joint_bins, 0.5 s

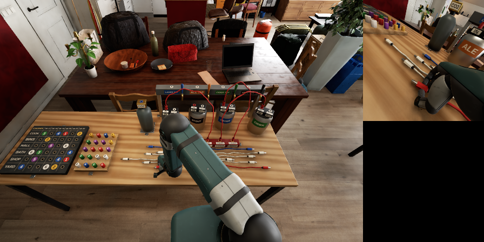R joints -34 74 108 -44 26, 460 303 -3, -3 30 -95, 97 23 4, 5, tips 18 32 107, 18 61 109, 6 43 75. Torso joints 801. Base. Camera 18 172 949, 65 -1 -76, -1 -100 0

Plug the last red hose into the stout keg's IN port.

128 121 134 129 128 0 130 146 116 132 111 116 128 128 123 128 128 128 128
